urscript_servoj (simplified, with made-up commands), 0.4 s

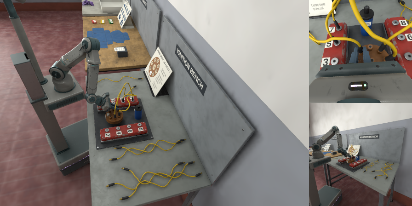R joints 41 44 -39 133 117 68 26, 311 -407 123, 73 -27 -63, -35 -94 0, 13. Torso joints 562. Base. Camera -128 -1338 1210, 47 53 -71, 80 -59 9
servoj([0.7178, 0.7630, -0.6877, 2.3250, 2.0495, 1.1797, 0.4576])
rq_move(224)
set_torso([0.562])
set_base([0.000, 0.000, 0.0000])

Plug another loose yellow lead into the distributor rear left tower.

servoj([0.7126, 0.7587, -0.6917, 2.3262, 2.0438, 1.1695, 0.4628])
rq_move(189)
